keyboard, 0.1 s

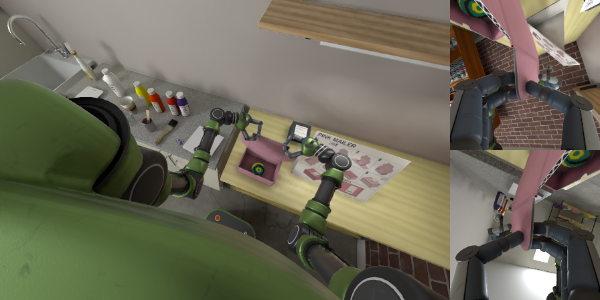R 286 669 374, -85 44 28, -10 39 -91, 0, tips 0 -9 128, 12 10 130, -12 4 128. L 176 669 428, 75 44 -50, 66 -39 64, 0, tips 0 8 128, 12 -10 130, -12 -5 129. Base. Camera 917, 0 89 47, 100 0 0

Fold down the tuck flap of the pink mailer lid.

R> f2 s1 i3 l2 L> f3 i4 l1
